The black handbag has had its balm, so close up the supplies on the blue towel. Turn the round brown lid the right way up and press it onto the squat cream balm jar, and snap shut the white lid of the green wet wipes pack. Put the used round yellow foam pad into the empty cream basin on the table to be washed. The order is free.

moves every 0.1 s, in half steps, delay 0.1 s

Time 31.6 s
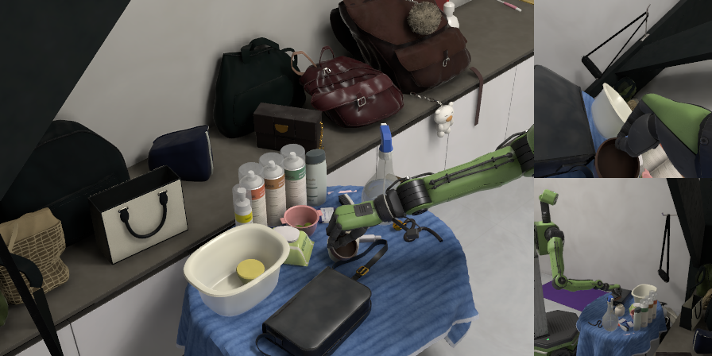C537 R532810598451586513414455477000t516541624i516552626m506545563r490543555e644760611

R541490484527474504500
R541488484527474504500
R540488485527474504500
R540488485527474504500
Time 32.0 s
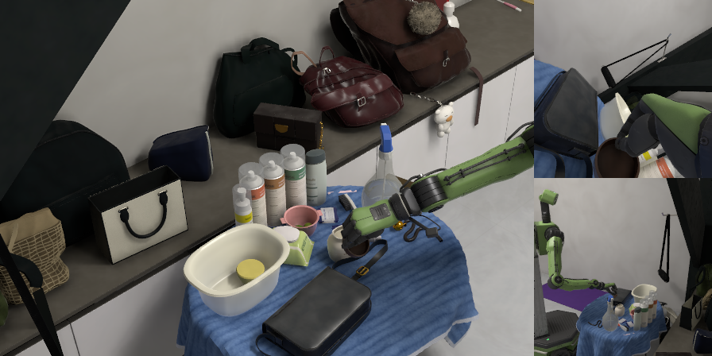C537 R540808594446581521422460452000t516541624i516552626m506545563r490543555e651756615

R540490485527474504500
R539490487527474504500
R539490487527474504500
R537488486527472504500
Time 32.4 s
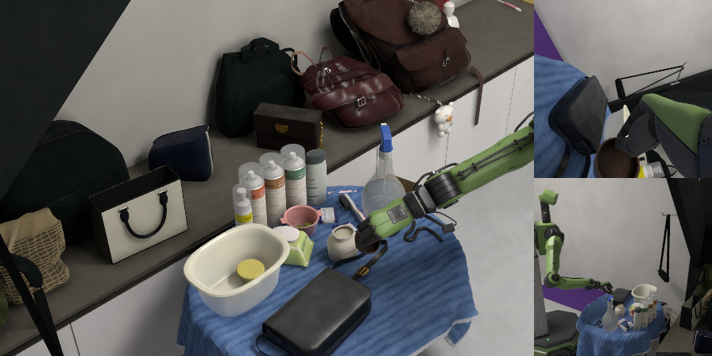C537 R548805592439575525434470431000t516541624i516552626m506545563r490543555e656751620

R537488486527472504500
R536490488527472504500
R536490488527474504500
R536492488524472505500i502487495
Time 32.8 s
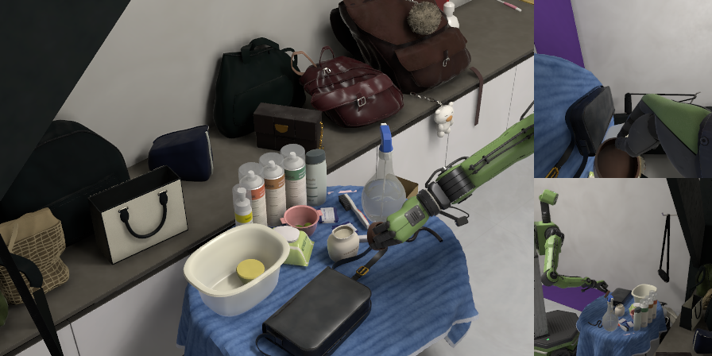C537 R555803589431568527451484414000t516541624i516552626m506545563r490543555e659744625

R536496488523472506500
R536506488524472511500
R536518488521476516500
R535534490516486523500
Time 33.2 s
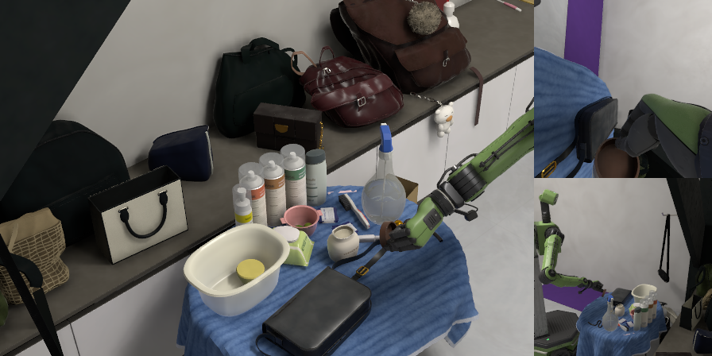C537 R562802586424560524468497405000t516541624i516553626m506545563r490543555e662738628

R528560493512502527500
R516584494508514526500
R507598494505520518500
R501594494502518510500
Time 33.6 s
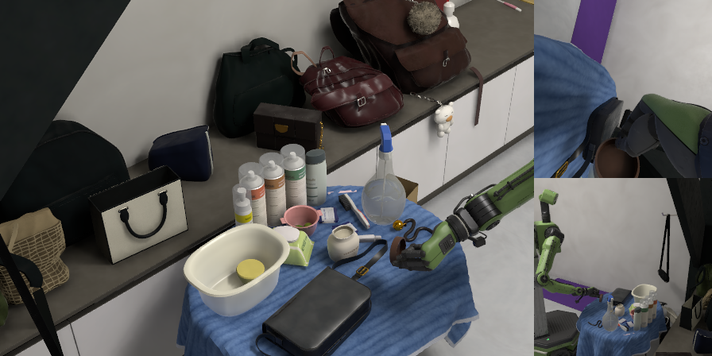C537 R568816585414541530467500406000t516541624i516553626m506545563r490543555e674751612

R500574496502514505500
R500550496
R501522498500504500500
hold
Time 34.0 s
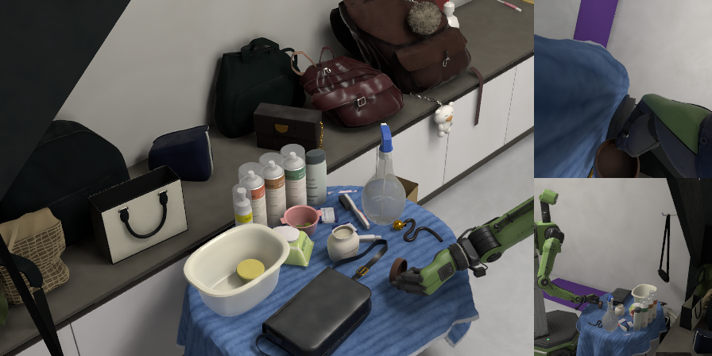C537 R567830584415537538459500409000t516541624i516553626m506545563r490543555e673762595

hold
hold
hold
R500506500
R498510499502500501500
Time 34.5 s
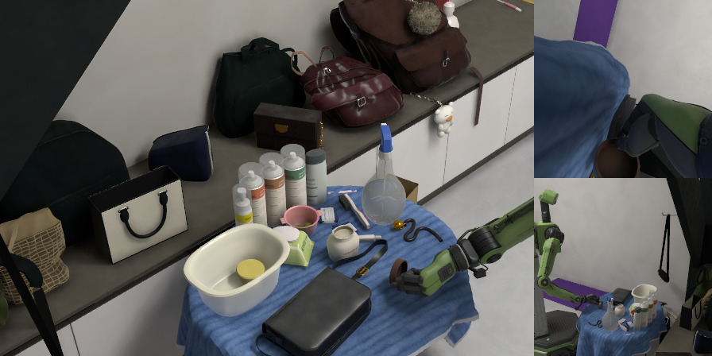C537 R568830584416538538459500409000t516541624i516553626m506545563r490543555e673763595

R499512497501500503500
R499510497501500503500t502511496i502490496
R501506498t501504499i501497499
R503502499t500499500i500501500
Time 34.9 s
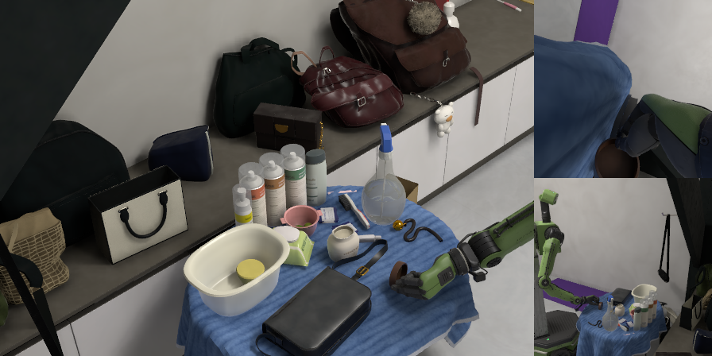C537 R567832584415536539458500409000t516541624i516553626m506545563r490543555e672764593

Rt500498500i499502500
Rt500496500i499503500
Rt500496500i499504500
Rt500494500i499506499m500498503r500498504
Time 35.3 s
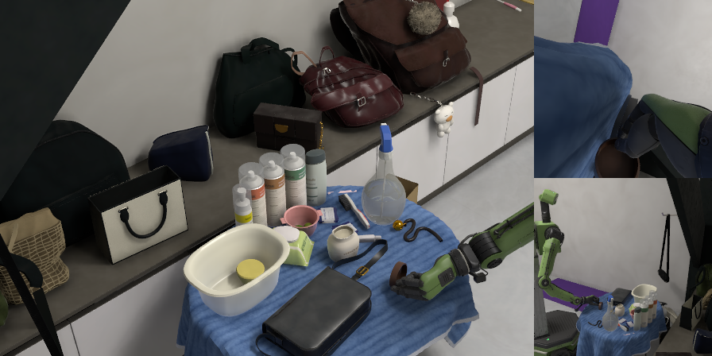C537 R568833584415536539458500409000t515538624i516555626m506545563r490543555e672764593

Rt500496500m500497505r500497506
Ri500503500m500499507r500497507
R502500496m500500505r500499506
R513494491m500500504r500500505
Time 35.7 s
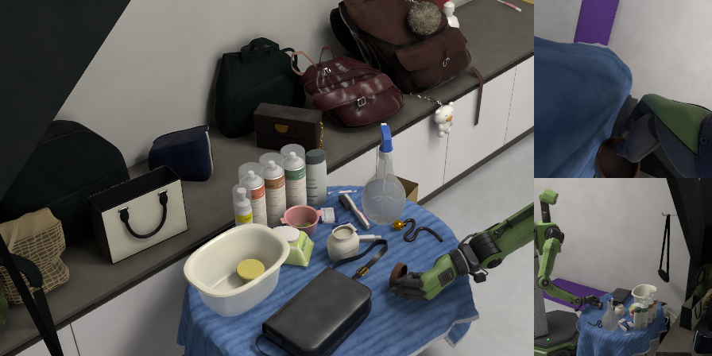C537 R568833584415536539458500409003t515533624i516560625m506542568r490540561e672764593

R527488484500498500500t500495501i499504500m500500502
R529474485496496498500t500487501i499513500m500500502
R525466489494496495500t500479501i499521500m500500502
R512470499485500489500t500474500i500526500m500500502
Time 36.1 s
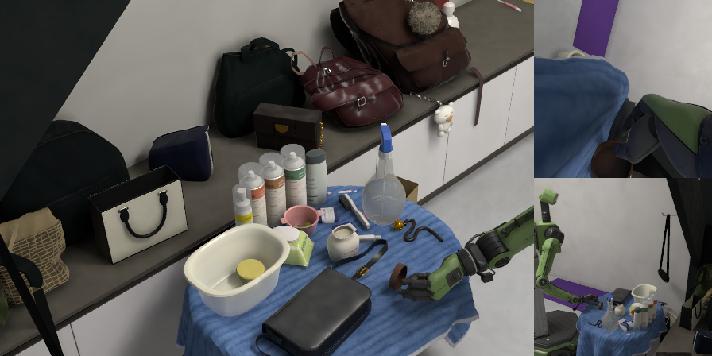C537 R572830581415537537460499409010t515529625i515565626m506543572r490540566e676762593

R504480506477506483500t500476499i500523499m500501502
R498486508472508480500
R500490509471512478500i500506500
R498490510474514475500i500502500
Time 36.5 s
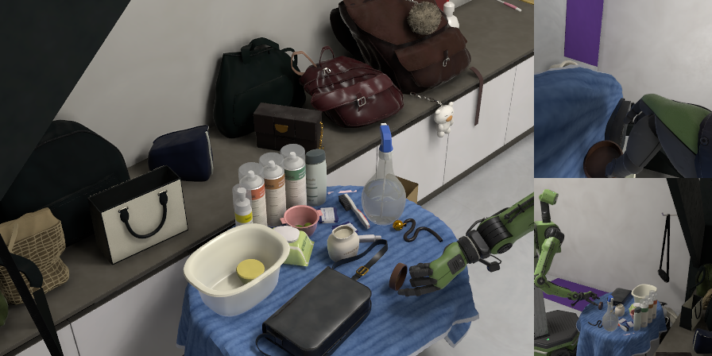C537 R574826582421551533456490411052t515501624i515593625m506543574r490540566e678757600

R498490510476516476500
R497490507476518476500
R498490508478520476500
R497492507480522477500
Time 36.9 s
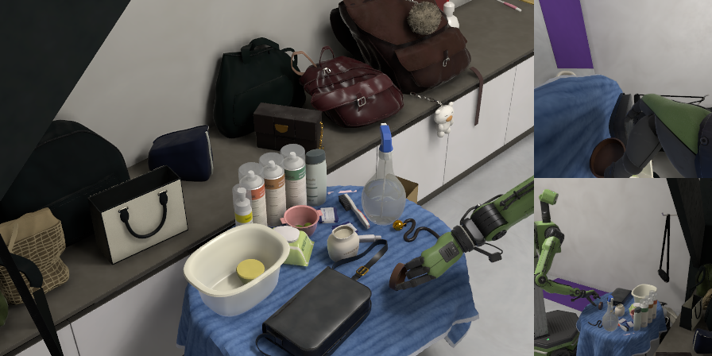C537 R574824583436570530444483419056t515498624i515595625m506544574r490540566e677754606

R497492507481524478500
R497492507481526478500
R497492507482526481500
R497492507484528482500
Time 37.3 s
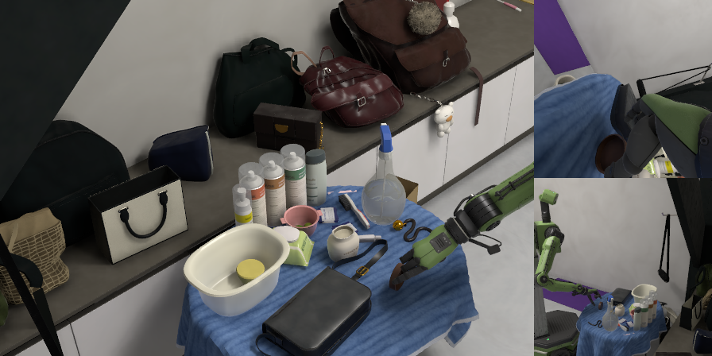C537 R574823585454584528428483433056t515498624i515595625m506544574r490540566e674752610

R497492507484530482500
R497492507483530483500
R498494508484530486500
R498494508484532486500
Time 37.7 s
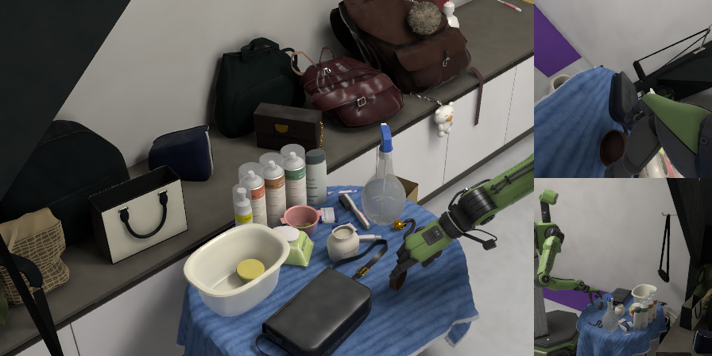C537 R575822587469592526415486449056t515498624i515595625m506544574r490540566e672752612

R498494510486532487500
R496492509485532489500
R498492510485534491500
R498492510486534491500
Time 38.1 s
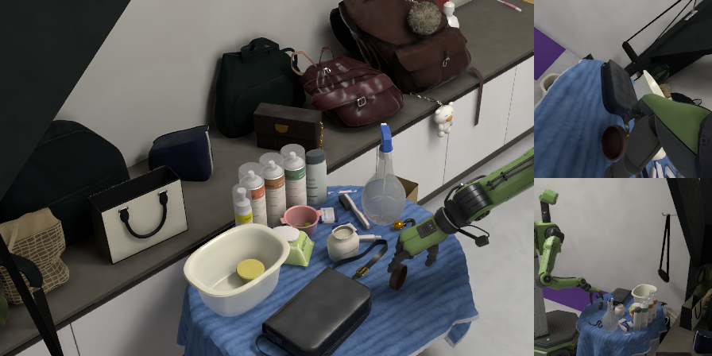C537 R575820588486597520404491475056t515498624i515595625m506544574r490540566e669752613

R499494511486534491500
R500492509485534493500
R499492511486534496500
R499492511486534496500
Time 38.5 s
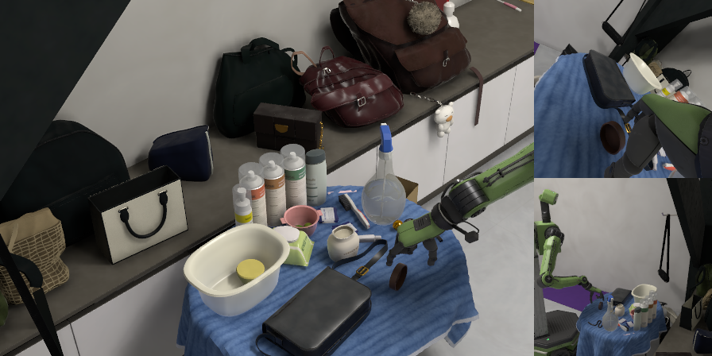C537 R575819590495599511400495501056t515498624i515595625m506544574r490540566e667752615

R499494511487532499500
R500496509489524499500
R500496504494516499500
R501498503
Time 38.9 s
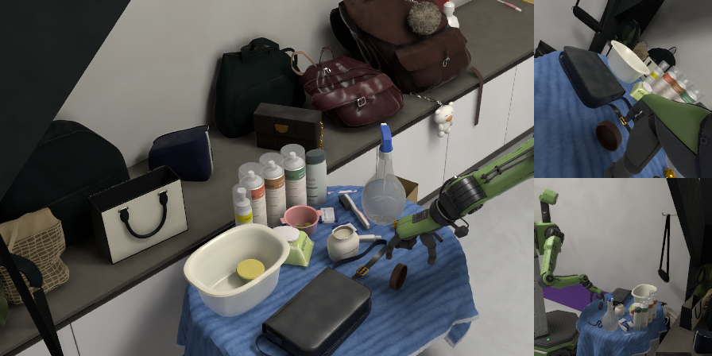C537 R575818592499600502403498524056t515498624i515595625m506544574r490540566e665751616

R500498500500502500500
R500500500
hold
R500504500
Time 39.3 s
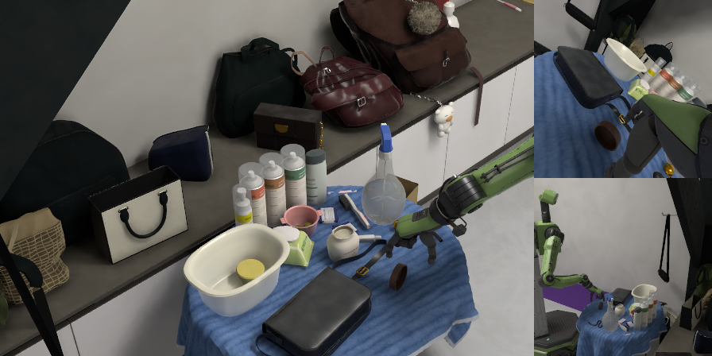C537 R575817592499600501404499527056t515498624i515595625m506544574r490540566e665751616

R501518498498500499500
R502530496498498499500
R505534494498496499500
R509530491498494499500
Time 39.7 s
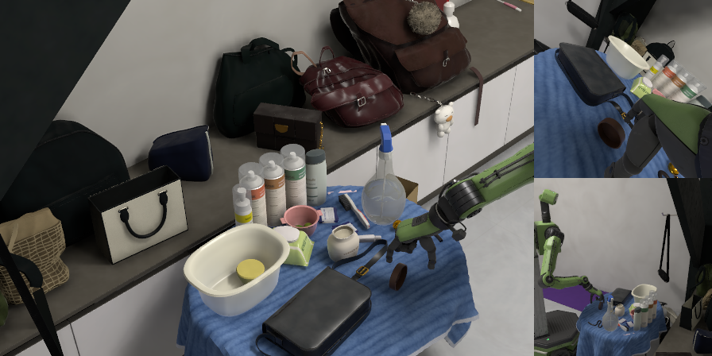C537 R576822592500600500404500526056t515498624i515595625m506544574r490540566e666753614

R516518490500492500500
R523508489500488500500
R528502487500488500500
R528502487500488500500
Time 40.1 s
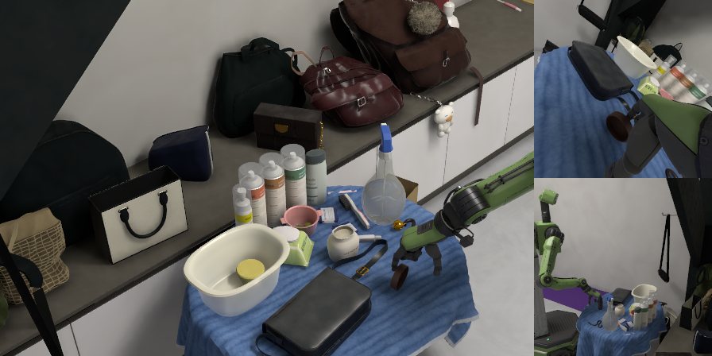C537 R580825590500600500402500520056t515498624i515595625m506544574r490540566e669754611

R527502488500488500500
R523502489500490500500
R515500492500494500500
R506500496
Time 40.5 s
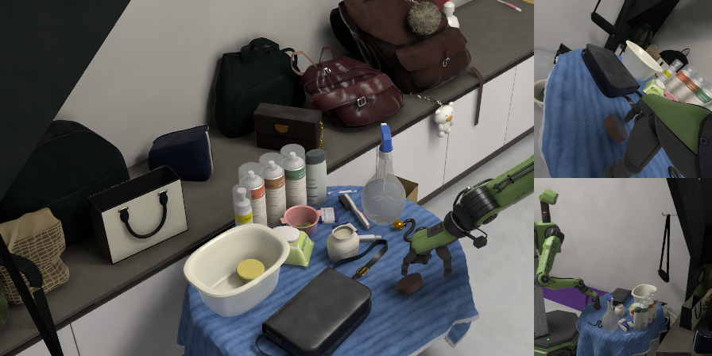C537 R585826587500600500401500512056t515498624i515595625m506544574r490540566e673752612

hold
hold
hold
R483510499502504501500
R465520495502506501500t500503500i500498500
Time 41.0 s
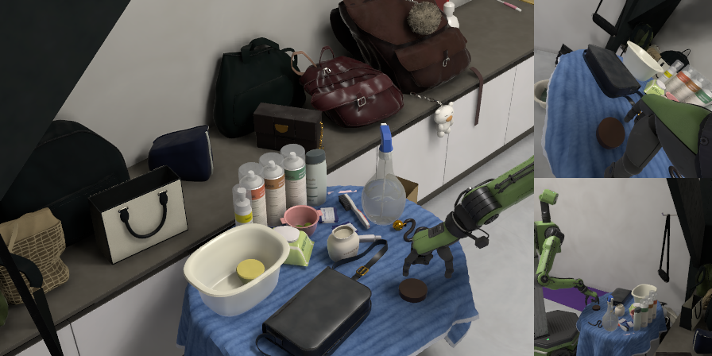C537 R585826587500600500401500512056t515498624i515595625m506544574r490540566e673751612

R460532492500506500500t500502500
R466540493500506500500t500506500i500495500
R479538497t500507500i500494500
R493532501t500507500i500494500
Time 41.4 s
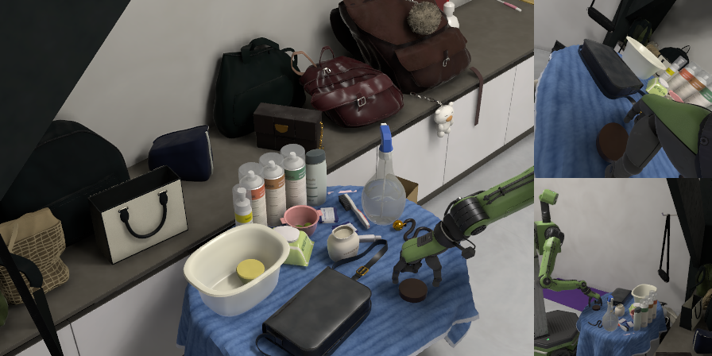C537 R578832586500600500401500516052t515501624i515593625m506544574r490540566e669760603

R499518502500500500500t500507500i500494500
R500506500t500500501i500494500
Rt500499500i500494500
Rt500513500i501488500m500500499r500500499
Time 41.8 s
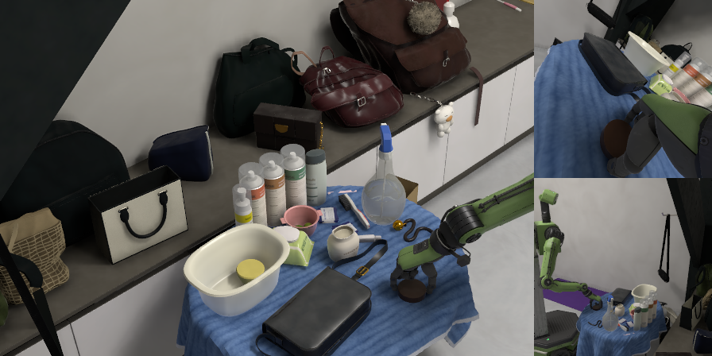C537 R577837586500600500401500516042t515508624i515587625m506544574r490540566e668762600

Rt501529496i502477497m500500497r500500497
Rt502540492i503468493
Rt503537492i503467493m500500497r500500497
Rt503537492i503465492m500500497r500500497
